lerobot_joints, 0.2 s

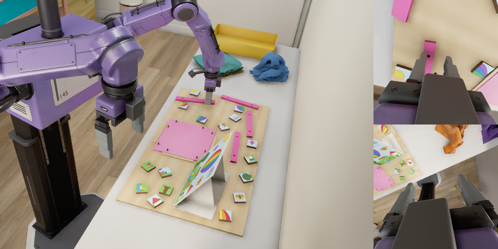R joints 140 35 58 74 -7 -129 77, 530 -246 1255, 0 0 -100, 0 -100 0, 94. L joints 125 22 -41 101 56 -38 -47, 347 563 841, 0 0 -100, 43 -90 0, 40. Torso joints 774. Base. Camera 936 -708 1781, -38 69 -62, 85 52 7
{"right_j1.pos": 140.4, "right_j2.pos": 35.4, "right_j3.pos": 58.5, "right_j4.pos": 73.9, "right_j5.pos": -6.6, "right_j6.pos": -128.7, "right_j7.pos": 77.5, "right_grip.pos": 100, "left_j1.pos": 124.9, "left_j2.pos": 21.6, "left_j3.pos": -41.5, "left_j4.pos": 101.3, "left_j5.pos": 56.1, "left_j6.pos": -37.7, "left_j7.pos": -47.3, "left_grip.pos": 42, "t1.pos": 773.9, "forward.pos": 0.0, "left.pos": 0.0, "turn_left.pos": 0.0}

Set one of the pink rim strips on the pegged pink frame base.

{"right_j1.pos": 140.4, "right_j2.pos": 35.5, "right_j3.pos": 58.5, "right_j4.pos": 73.9, "right_j5.pos": -6.7, "right_j6.pos": -128.7, "right_j7.pos": 77.5, "right_grip.pos": 100, "left_j1.pos": 128.1, "left_j2.pos": 21.7, "left_j3.pos": -43.1, "left_j4.pos": 105.6, "left_j5.pos": 55.7, "left_j6.pos": -35.9, "left_j7.pos": -50.5, "left_grip.pos": 42, "t1.pos": 773.9, "forward.pos": 0.1, "left.pos": 0.0, "turn_left.pos": 0.0}
